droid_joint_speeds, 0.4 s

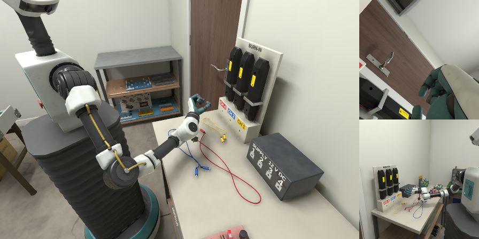R joints -13 47 103 -5 24 -47, 505 -365 212, 96 -16 24, 17 99 0, 7, tips 17 31 106, 18 63 108, 6 43 75, -10 40 66, -21 39 60. Torso joints 439. Base. Camera -114 -837 660, 54 60 -59, 72 -69 -3

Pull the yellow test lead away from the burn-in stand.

[0.07, -0.21, 0.02, 0.08, -0.46, 0.32, 0.93, 0.000, 0.000, 0.000, 0.000, 0.000, 0.000, 0.000, 0.000, 0.000, 0.000, 0.000, 0.000, 0.000, 0.000, 0.000, 0.000, 0.000, 0.000, 0.000]
